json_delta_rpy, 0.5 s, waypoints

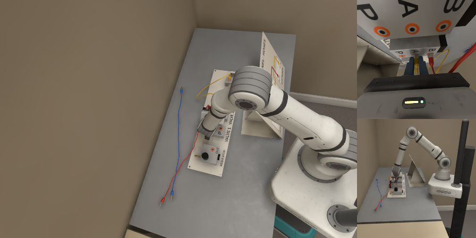R 547 -4 918, 27 -66 -70, 93 38 0, 12. Base. Camera 229 406 1940, 39 -23 -89, -78 -60 -19

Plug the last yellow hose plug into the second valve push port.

{"arm": {"position": {"x": 0.1, "y": 0.0, "z": -0.2}, "rotation": {"roll": 0.6, "pitch": -0.1, "yaw": 0.1}, "grip": 0.22}, "base": {"forward": 0.4, "left": 0.0, "turn_left": 0.0}}
